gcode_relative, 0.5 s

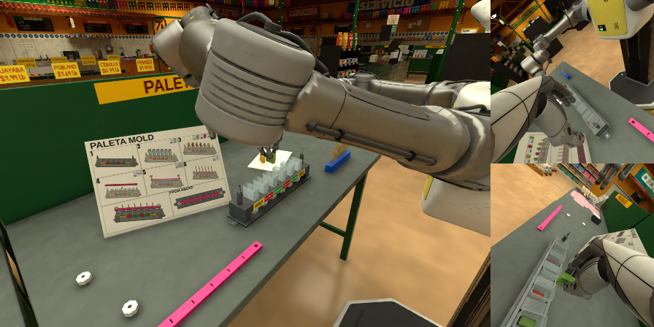R 601 70 967, 1 0 -100, 14 99 0, 12, tips 16 36 134, 26 64 136, 6 65 135, -11 46 63. L 568 318 1122, 0 0 -100, 22 97 0, 64, tips 12 -10 134, 26 -91 135, 7 -91 135, -11 -44 71. Base. Camera 122 742 1328, 60 -67 -44, -75 -67 -1

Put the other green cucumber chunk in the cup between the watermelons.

T1 G91 G1 X-26.1 Y33.5 Z-16.4 A-0.1 B0.1 C7.0 S0.0
T1 M100 (thumb) -1.3 0.0 -0.3
T2 G91 G1 X0.0 Y0.0 Z0.0 A0.0 B0.0 C0.0 S65.0
